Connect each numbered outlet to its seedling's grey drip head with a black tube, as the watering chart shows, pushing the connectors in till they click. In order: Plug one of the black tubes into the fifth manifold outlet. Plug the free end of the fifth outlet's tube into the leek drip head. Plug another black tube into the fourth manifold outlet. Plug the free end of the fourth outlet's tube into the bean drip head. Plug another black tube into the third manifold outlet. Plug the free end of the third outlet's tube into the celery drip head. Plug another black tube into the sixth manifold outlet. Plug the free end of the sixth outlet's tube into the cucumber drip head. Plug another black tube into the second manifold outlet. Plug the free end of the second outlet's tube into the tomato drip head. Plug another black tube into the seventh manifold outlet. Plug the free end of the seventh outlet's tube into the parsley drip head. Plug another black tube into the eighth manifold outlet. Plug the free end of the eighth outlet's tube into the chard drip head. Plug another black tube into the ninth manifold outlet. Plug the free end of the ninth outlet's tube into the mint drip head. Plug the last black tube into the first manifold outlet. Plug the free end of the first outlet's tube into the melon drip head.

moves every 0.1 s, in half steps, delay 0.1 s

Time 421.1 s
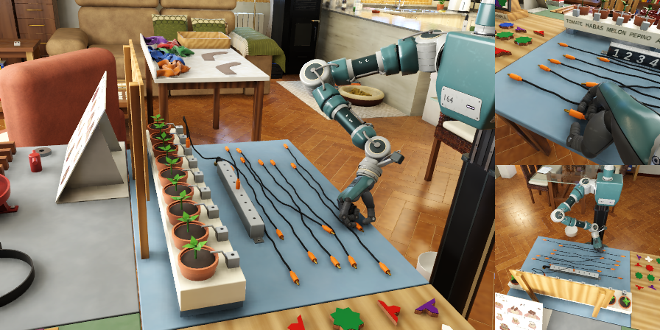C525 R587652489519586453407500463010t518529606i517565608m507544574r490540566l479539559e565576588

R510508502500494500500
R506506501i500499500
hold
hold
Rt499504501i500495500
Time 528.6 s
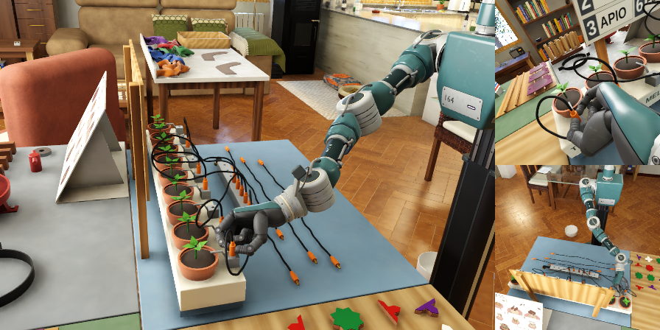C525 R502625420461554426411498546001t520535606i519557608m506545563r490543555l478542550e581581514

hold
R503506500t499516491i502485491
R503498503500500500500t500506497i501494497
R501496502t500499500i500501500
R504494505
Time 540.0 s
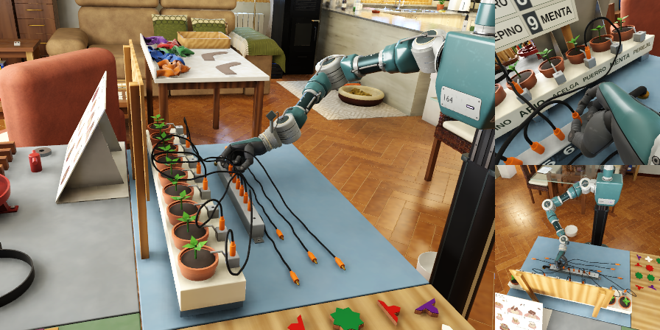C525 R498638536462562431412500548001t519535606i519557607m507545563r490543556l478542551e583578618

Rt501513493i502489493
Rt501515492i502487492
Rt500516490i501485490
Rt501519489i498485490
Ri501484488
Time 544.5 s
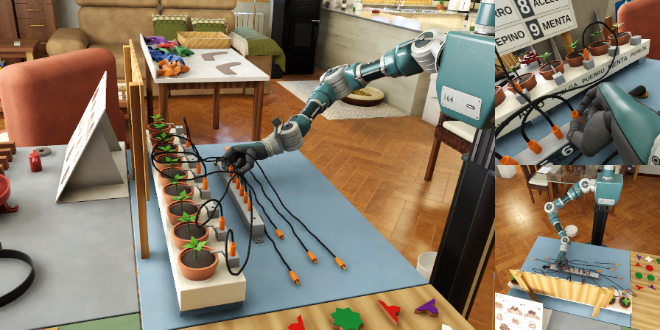C525 R497639536452558434416492553001t520535607i518557608m507545563r490543556l478542551e588588616

R512524493500522497500
R512526493500522497500
R511526494497518497500
R508522494497510497500t499519487i504481487
hold
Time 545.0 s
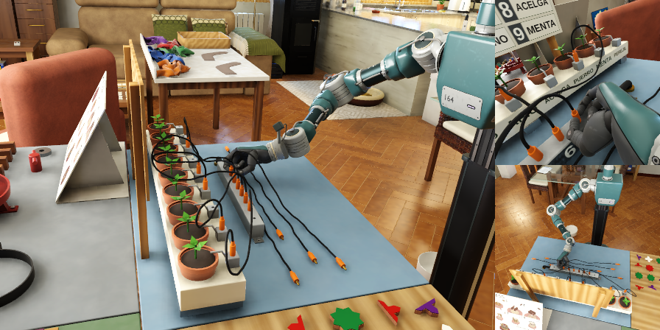C525 R498641536441559444427492568000t522536606i518558609m507545563r490543556l478542551e587593612

hold
hold
hold
hold
hold
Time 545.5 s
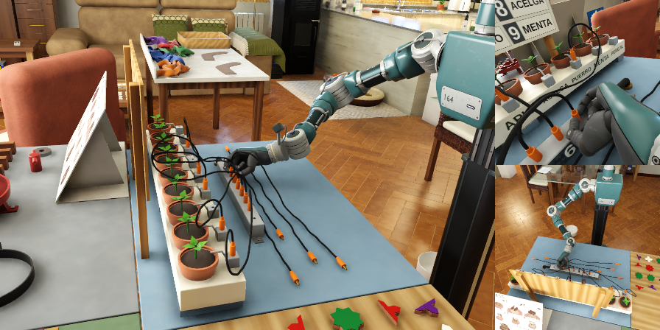C525 R498641536441559444428492569000t522536606i519558609m507545563r490543556l478542551e587593612

hold
hold
hold
hold
hold
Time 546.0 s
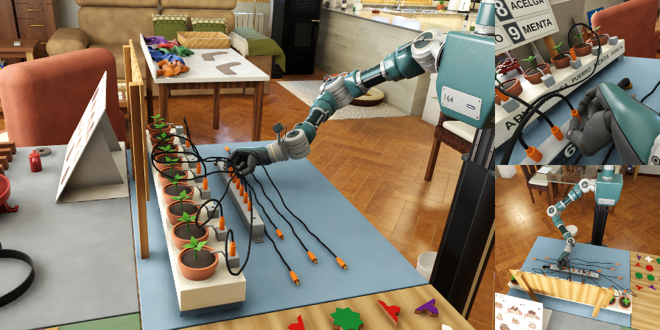C525 R498641536441559444428492569000t522536606i519558609m507545563r490543556l478542551e587593612

R505504496t499514492i503486491
R502498499500500500500t500504498i501495498
R503496500t500499500i501500500
R506494501t500498500i500502500
R517484514t500498500i500503500
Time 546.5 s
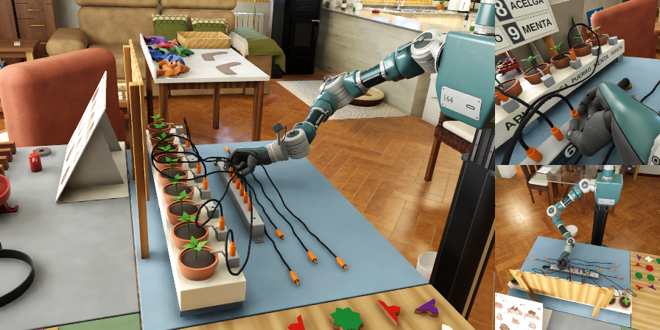C525 R498641536441559445428492569001t522535607i519558609m507545563r490543556l478542551e588593612

R530466527500498500500t500497500
R534436532504492499500t499494500i499506500m500499502r500499501l500499501e513446554
R529412526506486498500t498496500i499505499m500499506r500498503l500498503e509428558
R522398518507480496500t497498500i499503499r500497505l501498506e509420555
R519394508507478496500m500500506r500499506l500499504e511424548
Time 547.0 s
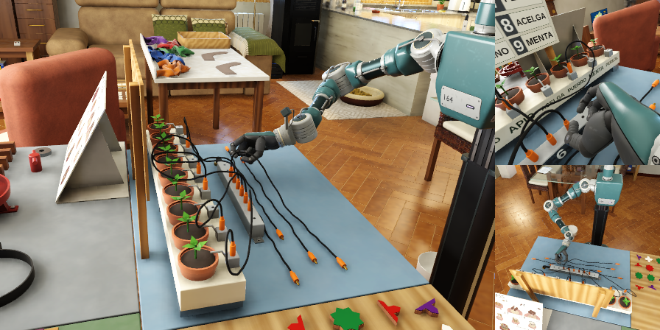C525 R505626543446561442423491563010t520530607i518565608m507544567r490541558l478541553e591579625

R528400487507474496500t498500500m500500506
R539414463509472495500r500499503l500500502
R546442436512474495500r500500502
R551472417510474497500r500500502
R555494406507476496500r500500502l500500501e469516469
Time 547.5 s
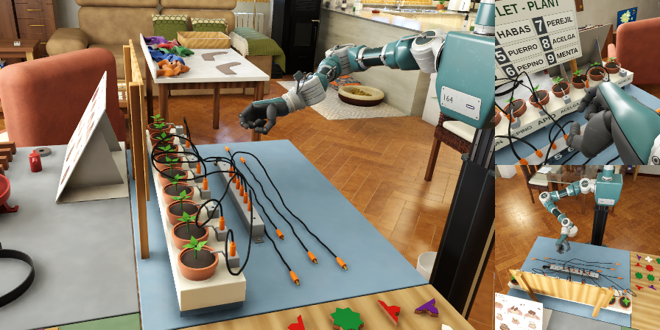C525 R514605534462568437410490543010t518530606i517565608m507544574r490540564l478540558e589570628

R553502404507478496500l500500501
R553504404507480496500
R553506404507480496500l501499501
R553508404507480496500e462526441
R553512404507480496500e461522437
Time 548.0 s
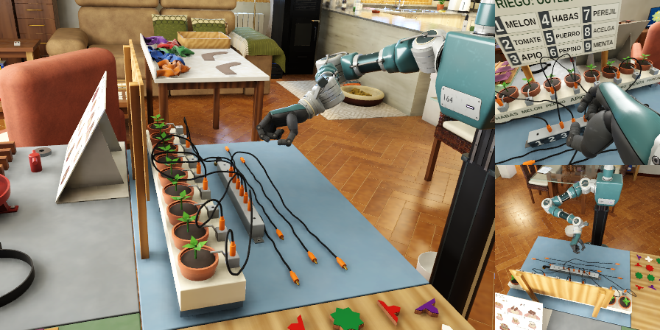C525 R529606509477574436403490524010t518530607i517565608m507544574r490540566l479539559e579578614

R552518406507478496500
R553524407507478496500
R551532408507480496500
R551540411507480496500e480526428
R548546414507480496500e484522430
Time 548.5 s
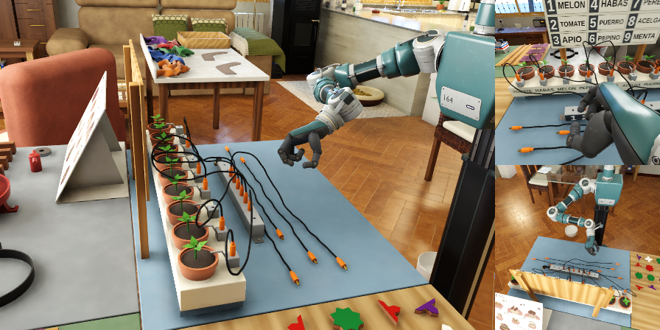C525 R543613484492579439400493504010t518530607i517565608m507544574r490540566l479539559e571586594

R547548415507480496500e488524429
R548552417507478496500e493526428
R548552417507478496500e496524429
R546552418507480496500e499522426
R545556419507480496500e503520428
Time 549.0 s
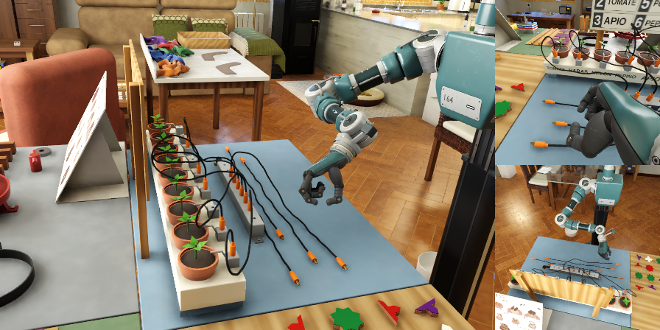C525 R556627462506583444401496484010t518530607i517565608m507544574r490540566l479539559e570592574

R539562431507480496500e508520437
R532566445506482498500e511518450
R519562469504488499500
R507548489503494500500
R501526502
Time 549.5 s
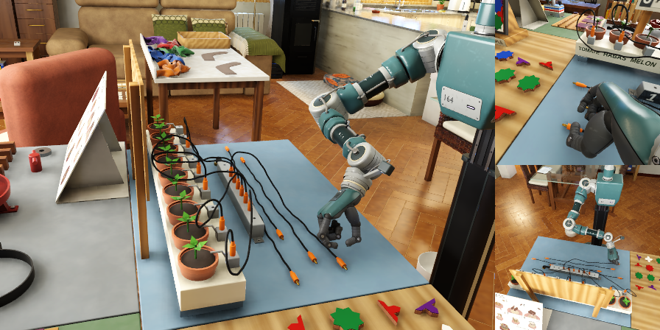C525 R564643448516586451405500469010t518530607i517565608m507544574r490540566l479539559e572597563

R503508500500498500500
hold
R502500499
hold
R503510500
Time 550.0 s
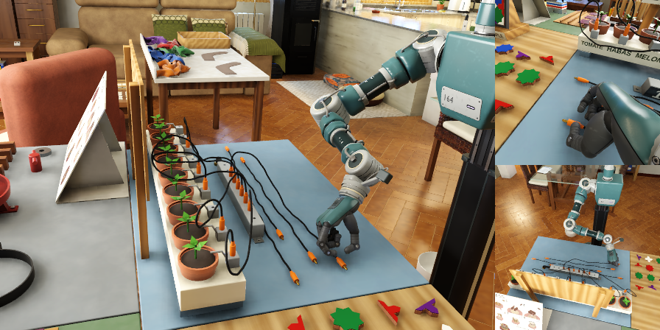C525 R564645449516586451405500468010t518530607i517565608m507544574r490540566l479539559e573598563

R503520500
R503526500
R502526499
R502522499
R502516499
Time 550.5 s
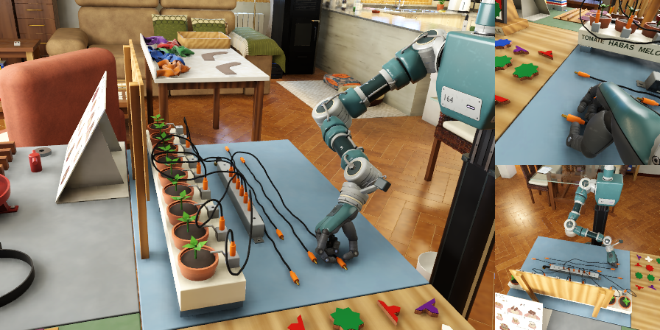C525 R564651449517586451405500468010t518530607i517565608m507544574r490540566l479539559e575600563

R502508499
hold
hold
Rt499505500i500495500
hold
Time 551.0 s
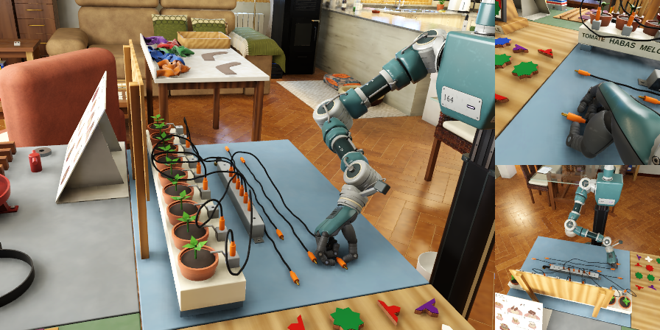C525 R564652448516585451405500468008t518530606i518564608m507544574r490540566l479539559e575601563

hold
Ri501495500
hold
Ri501495500
Rt500505497i501494497m500500499r500501499l500500499
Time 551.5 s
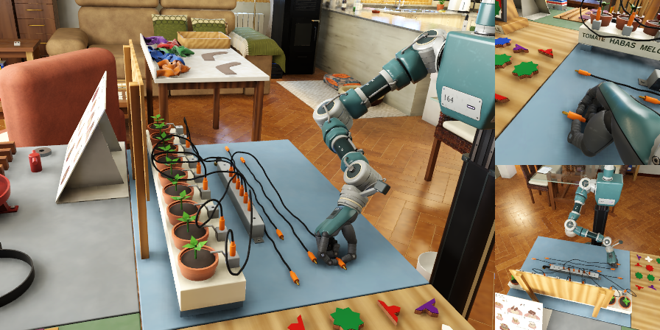C525 R564652448517585451405500468002t518534606i519557608m507544574r490540566l479539559e575601563

Rt501513493i502487492m500500497r500500497l500500498
Rt502520489i504482488l501500497
Rm500500497r500500497
R499488506503500503500t502519489i502482488m500500497r500500497l501501497e488486502
R493462514507498505500m500500497
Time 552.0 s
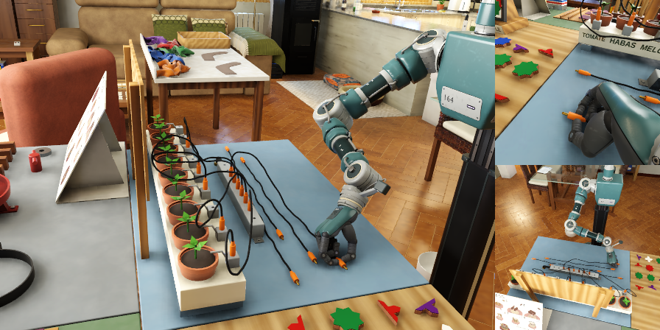C525 R564652449516586452405500468000t517536606i519556608m507544570r491540562l480539556e574600563

R481440531509494511500t503518490i504483489m500500497r499500497l500500498
R470436558514492514500t502513493i503487492m500500497r499500497l500500498
R460442577517492517500t501510495i502490494m500500497l500500498e469440559
R457444582518490519500t502512494i503489493m500500497r500501497l500501498e471434563
R457446582521490519500t502514492i503487492m500500497e477434563
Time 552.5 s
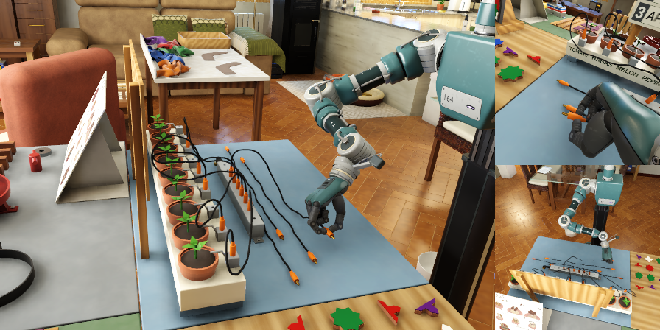C525 R555636465507593463408491461000t517535606i519556608m507544565r490540558l479540553e566586576

R458446584521490519500t502516491i503485490m500501498l500501499e484438565
R458444584521490519500t503518490i504484489r500501499l500501499e489436566
R458444584521490519500t503519488i504482487r500502499e497438565
R457446582520492518500e504442564
R457448582520492518500t503517490i504483489e509444565
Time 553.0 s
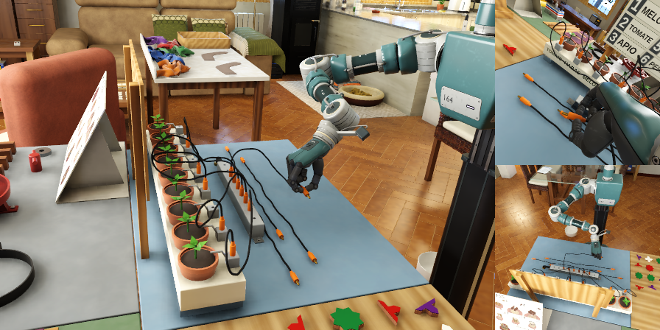C525 R542622489492598481414483452000t517536606i519556608m507545563r490542556l478541551e564570593

R458446584519490520500t502513493i503487492m500501499r499501499l500501499e515444563
R459446583519490520500t501509495i502491495
R458446584521490519500m500500499
R457450582521490519500
R452454583521490519500
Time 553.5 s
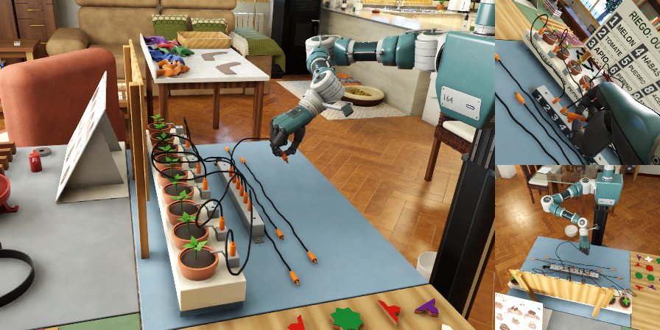C525 R529608512475597497423478440000t518535606i519556608m507545562r490543555l478542550e570557611

R449458583521492519500e536462556
R445464584519492520500
R439472584519490520500
R437482583521490519500t501510495i501490494m500500501l500499501
R434490583521490519500t502512494i502488493
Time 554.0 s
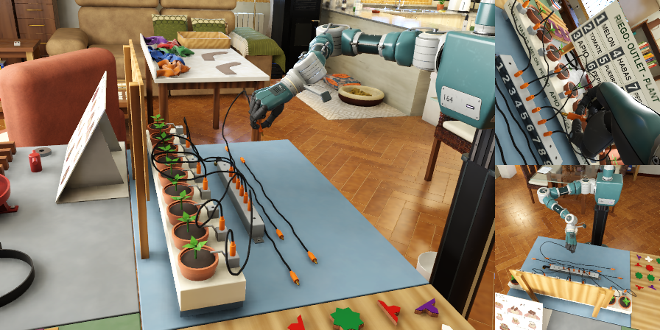C525 R512600535457590511433477430000t517535606i519556608m507545562r489543555l478542550e580551623

R431494580519490520500t502514492i502487491
R427498578519492520500t502516491i503485490l501500500
R427502578519492520500t503518489i504484489e514492514
R427504578519490520500t503519488i504482487
R427504578519490520500i504482487
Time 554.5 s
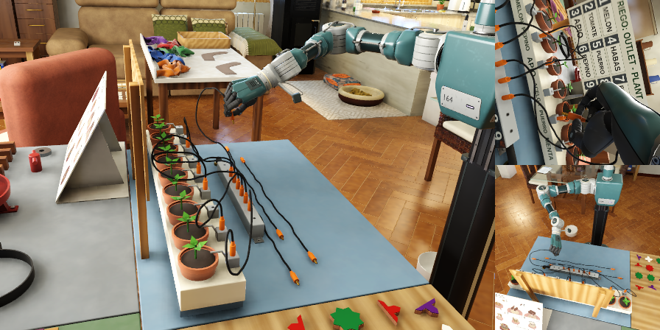C525 R491600557440577521444479420000t517536606i519556608m507545563r489543555l478542551e585549628

R427506578519492520500
R427504578519492520500
R429504577519490520500
R429504577519490520500
R427506578519490520500
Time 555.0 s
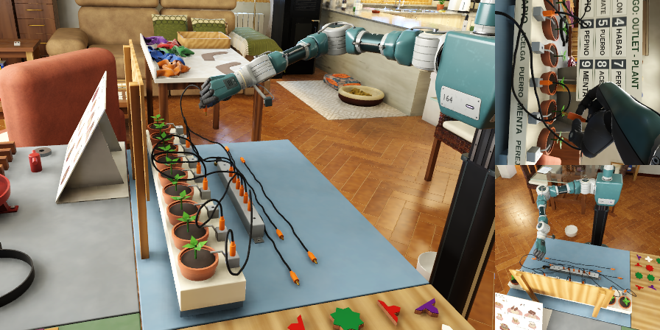C525 R469601578426561528454484412000t518536606i519556608m507545563r489543555l478542551e584550627

R427508578521490522500
R427514578522490521500
R437532568522490521500
R453554549519492520500t503517490i504484489
R475570533516494516500t503519488i504482487
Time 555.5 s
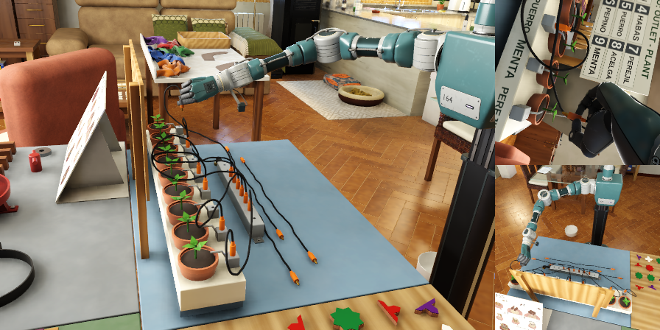C525 R450608597413540530465494407000t518536606i519556608m507545563r489543555l478542551e576560618

R494562515512496511500
R504540502506498508500t502517490i504483489
R506518498t502513493i503487492m500500499
Rt501509496i502491495r500501499l500501499
Rr500501500
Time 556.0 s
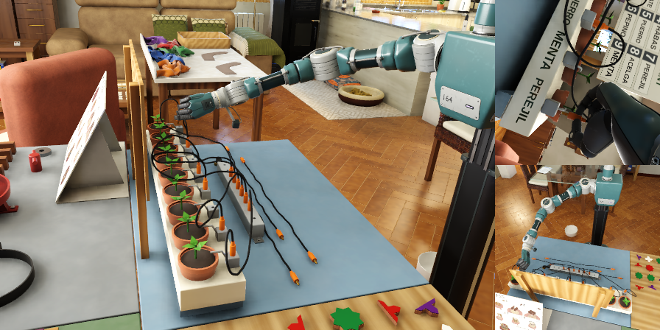C525 R449617599411534530467497406000t517535606i519556608m507545562r489543555l478542551e576569614

hold
Rt501509495m500500501l501499501
hold
R506496498
hold
hold
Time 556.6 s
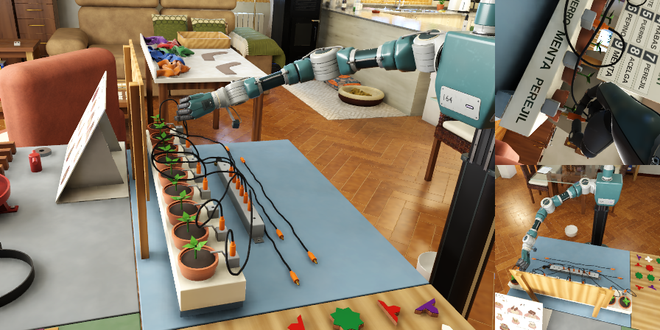C525 R449617599411534530467497406000t517535606i520556608m507545563r490544556l478542551e576569615

R505498496
hold
hold
R504498499497506500500
R504498499495512497500
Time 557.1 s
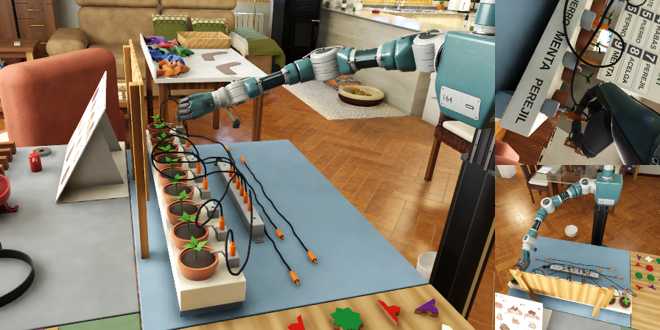C525 R449617599411534531466496406000t517535606i520556608m507545563r490544556l478542551e576570615

R503500497493516495500
R503500497492518494500
R505502496493516495500
R504498499495512497500
R505498496496506498500
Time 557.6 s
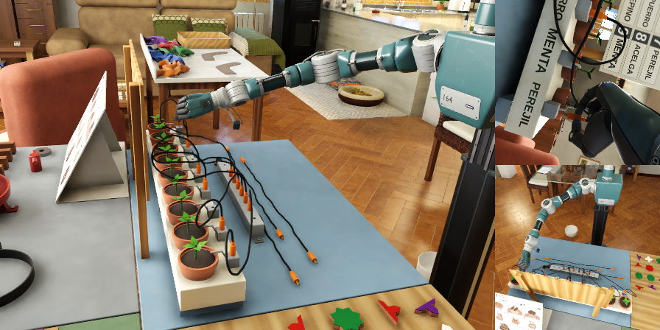C525 R449618599418541540453493412000t517535606i520556608m507545563r490544556l478542551e577573614

hold
hold
hold
R504504499
R504508499501502502500
R506508498
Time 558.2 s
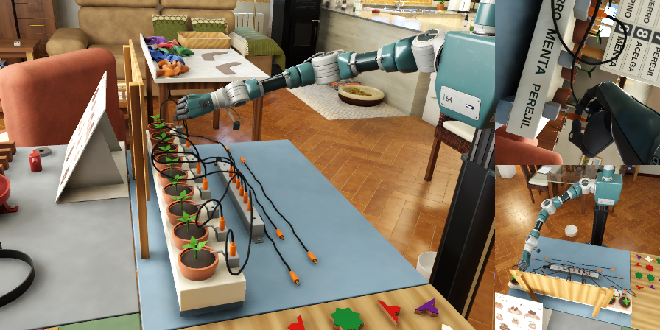C525 R449619599419541541452492413000t517535606i520556608m507545563r490544556l478542551e577574614

R505508496
R504506499
R504504499
R504504499
Rt503511494i501490494
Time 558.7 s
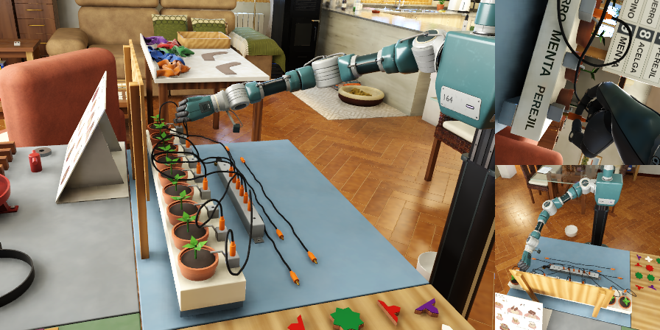C525 R449621599419541542451492413000t517535606i520556608m507545563r490544556l478542551e578576613

Rt503513493i501488493
Rt503515491i502486491
Rt503518489i502483489
R506506501t504520488i502482487
R506510501i503482487
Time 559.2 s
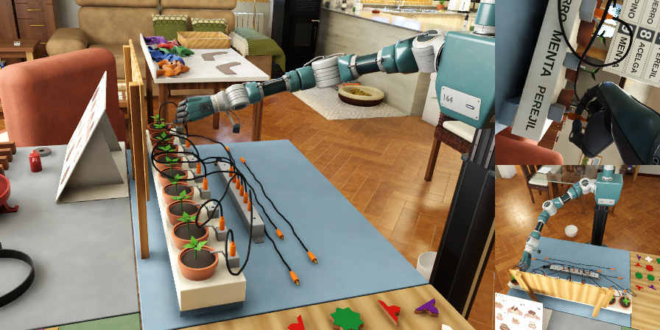C525 R449621599419541542451492413000t517536606i519556608m507545563r490544556l478542551e578576613

R506514501500498500500
R506518498500496500500
R506520498500490500500
R504522499502482499500
R504520502502478499500
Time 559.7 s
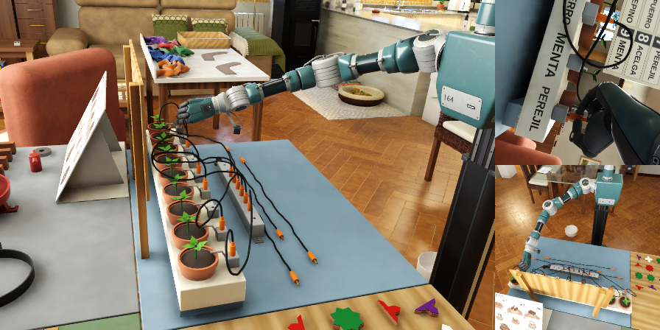C525 R450622599415540535458491410000t516536606i519556608m507545563r490544556l478542551e576574612

R505522503502476499500
R507516502502478499500
R507516502502482499500
R506516501502488499500
Rt504518489
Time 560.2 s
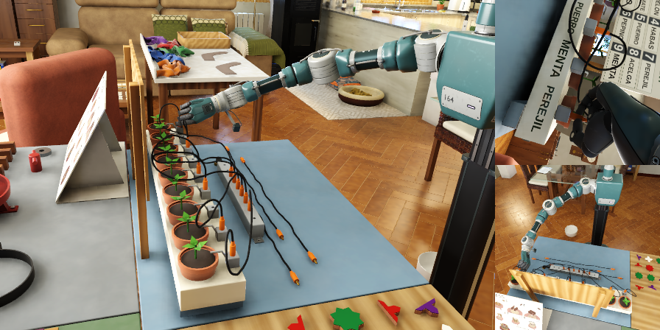C525 R450623599411540520474491404000t516536605i518557608m507545563r490544556l478542551e572571608

hold
hold
hold
R504506499t502510495i502490494
R504498499500500500500t501500500i500499500
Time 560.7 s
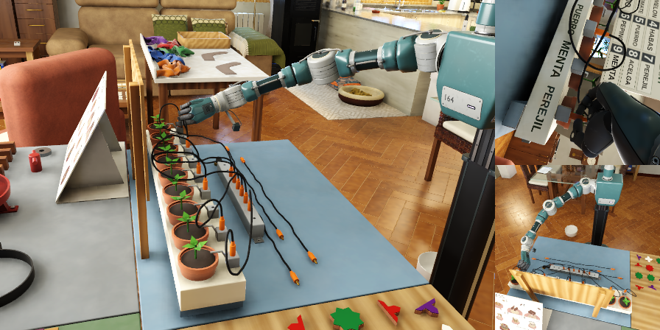C525 R450623599411541520474491404000t516536605i518557608m507545563r490544556l478542551e572571608

R504496499t500499500i500501500
R509494498t500498500i500501500
R526484494t500497501i500502500
R544466487500502500500t500497500i500502499
R551434486497512497500t500495500i499506499m500499504r500498503l500499503
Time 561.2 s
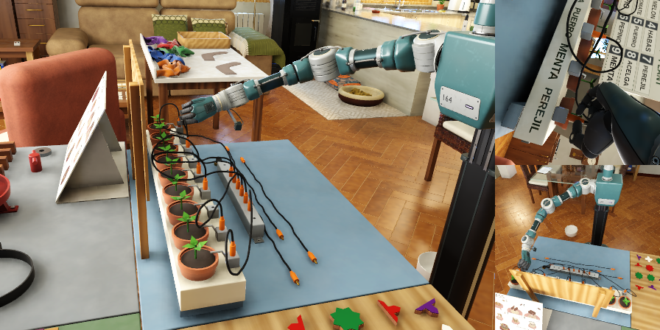C525 R454620598411541521473491404005t516533606i518560608m507545563r490544556l478542551e578568617

R547412485494522492500t501497500m500498507r500499503
R546408483490528488500m500498507r500499505l501498506
R549420481490532485500t502499500m499500506r500499503
R562444480490534485500m499500505r501497504l500500503
R577470478490534485500t501500500r500498503l500500502
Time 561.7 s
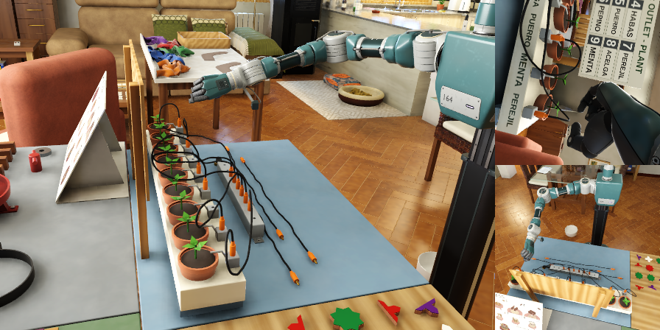C525 R467600594424552539449489415010t517529606i517565608m506543572r490541562l478539557e589556631

R589500479491534486500m500500502r500499503
R592524476491534486500r500500502
R585548477490534485500r500500502l501500501
R574562480490534485500
R566578482490532485500
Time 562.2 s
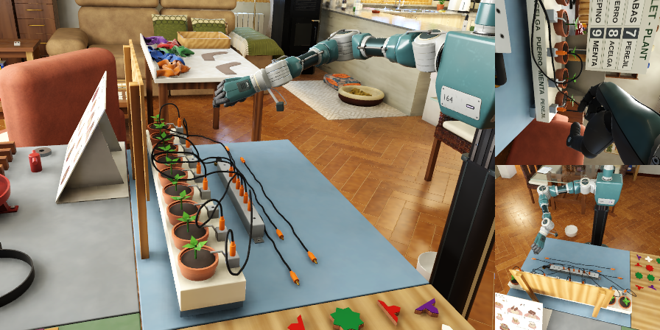C525 R490608590446565554424490436010t518530606i517565608m506543574r490540565l479539559e594557634

R558588483491532486500l500500501
R553592485491534486500
R551594486491532486500
R542592488491530486500
R534588490493526488500
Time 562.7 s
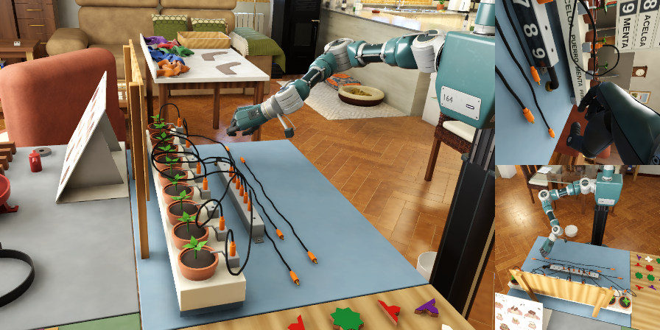C525 R505633587472575560408497461010t518530606i517565608m506543574r490540566l478539560e589567629

R519572495495518491500
R509552498498512494500
R502526499
hold
hold
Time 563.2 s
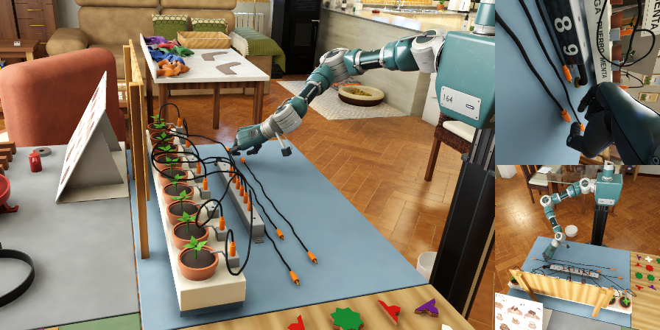C525 R508645586482578560404500471010t518530606i517565608m506543574r490540566l479539560e587573625

hold
hold
hold
R500498500
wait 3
R503508497
R504518499500498500500
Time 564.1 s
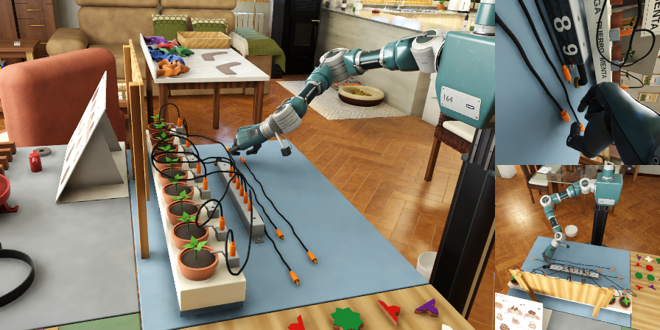C525 R507645587482578560404500471010t518530606i517565608m506543574r490540566l478539560e587573625

R506524501
R507522499e497502497
R514516501
R518510503
R517510504
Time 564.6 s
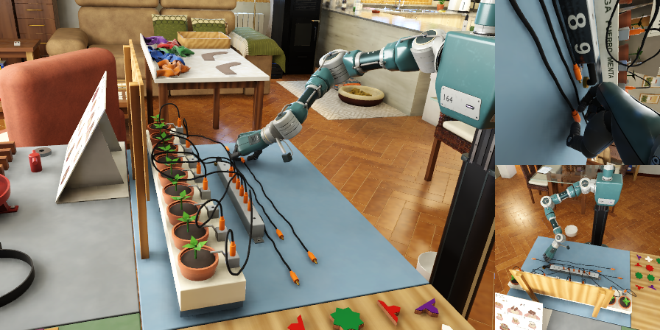C525 R509651587481578560405500470010t518530606i517565608m506543574r490540566l478539560e587574625

R511510501
R507508499
Rt500499501
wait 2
Rt500504501i500495501
hold
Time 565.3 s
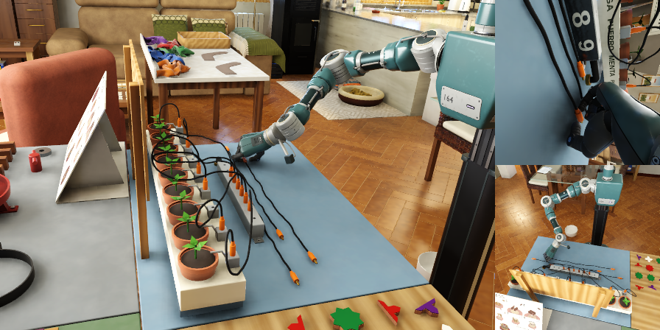C525 R510652587481578560405500470009t517530606i517566607m506543574r490540566l478539560e587574625

hold
Ri501494500
R508508501
Rt501501500i501494500
Rt501502500i501495500
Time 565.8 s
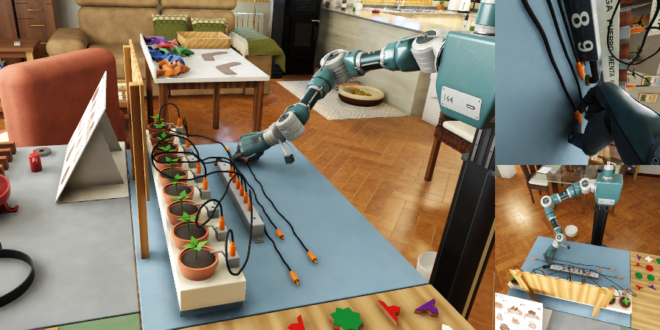C525 R510651587481578560405499470003t517534606i518561608m506543574r490540566l478539560e587574625

Rt500502500i500495500
Rt500499500i500499500
Rt501504496i501493496m500500499r500501499l500500499
Rt502512492i503487492m500500497r500500497l501500497
Rt503517489i504482489
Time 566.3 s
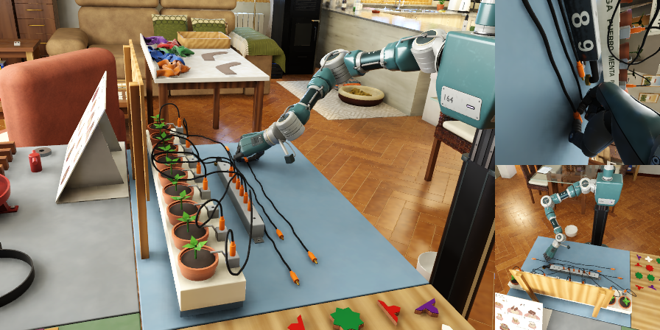C525 R510652587481578560405500470001t517535605i518559607m506543573r490540565l478539559e588574625

R506494498494502499500i503483490m500500497r500500497
R503472495487504500500t502517490i501482490m500500497r500500497l501500498
R496450493478508505500t502516491i503484491m500500497l501500498
R496448485470512504500t502512493i502488493m500500497r500500497l500500498
R495454481465514505500t501508496i501492496m500500497l500500498
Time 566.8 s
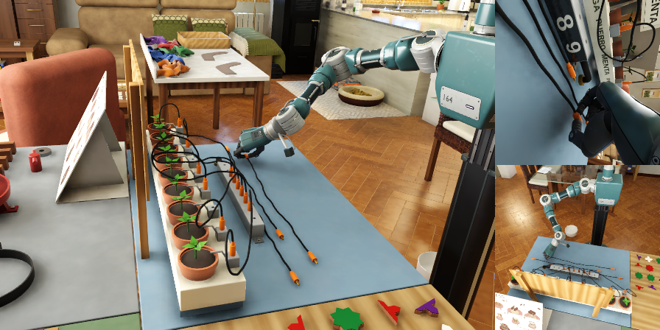C525 R510645586482584551403495475000t517535606i518558608m506543568r490540561l479539555e590570628

R492456478464514504500m500500497r500501497l500500498
R492458478464514504500m500500497l500501498
R493458479463514505500r500501498l500501498
R492460478463514505500m500501498
R494464477463514505500
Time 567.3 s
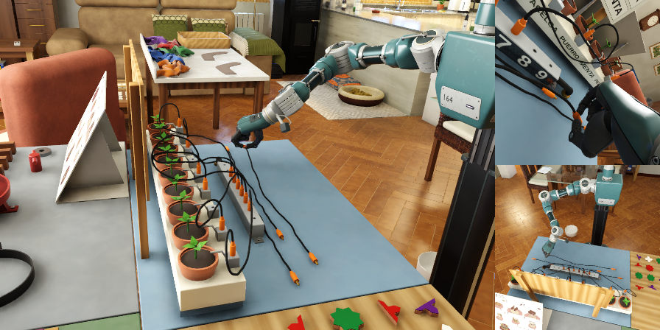C525 R508635580484596523401486491000t517535606i518558608m506543564r490541557l479540552e593566632

R491468474463512505500m500501499r499501499l500501499
R491472474464512504500
R490478469465514505500
R489484465464514506500r500502499
R488490463463514505500
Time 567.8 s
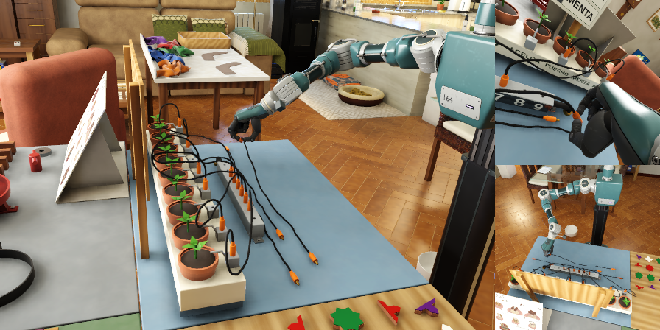C525 R505628571481598492402482509001t517535606i518558608m506545563r490542556l478541551e594565633

R485490463464514504500e496508495
R487496459464514504500e494512492
R486498457464514506500e491516489
R486502457463514505500e493522488
R486500457463512505500
